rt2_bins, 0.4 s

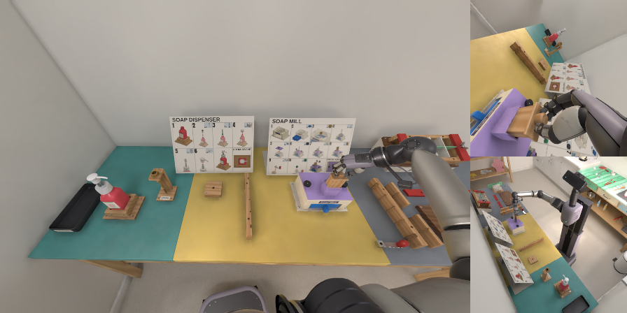R 400 -474 223, 19 -7 -98, 47 88 3, 14, tips 13 25 104, 20 52 105, 5 51 105, -9 36 47. Base. Head -12 46. Camera 129 -20 683, 68 -14 -72, -20 -98 0

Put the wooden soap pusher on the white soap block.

0 128 128 128 128 128 128 180 127 119 129 128 135 129 128 134 129 128 128 128 128 128 128 128 128
